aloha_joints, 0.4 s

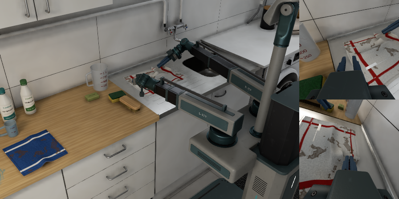R joints 10 172 172 53 -80 -102, 857 -118 51, 30 75 -59, 95 -17 27, 2. L joints 8 57 64 41 -41 -49, 759 162 74, 80 -32 -50, -37 -93 0, 20. Torso joints 548. Camera -625 1175 1073, 65 -53 -55, -63 -78 0
[0.133, 0.057, 0.064, 0.713, -0.715, -0.852, 0.25, 0.171, 0.172, 0.172, 0.930, -1.400, -1.788, 0.02, 0.548]

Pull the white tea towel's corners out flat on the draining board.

[0.133, 0.057, 0.064, 0.713, -0.714, -0.851, 0.25, 0.205, 0.162, 0.162, 0.886, -1.263, -1.566, 0.00, 0.548]
